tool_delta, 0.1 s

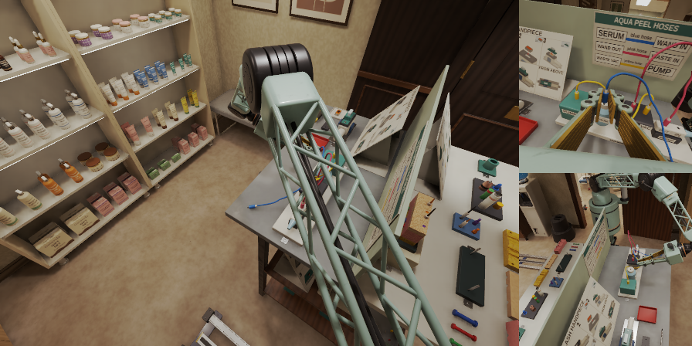R 215 620 685, 85 37 -37, -40 0 -92, 13. Base. Camera 808, 0 74 67, 100 0 0

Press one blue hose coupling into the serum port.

R500507525507517498487
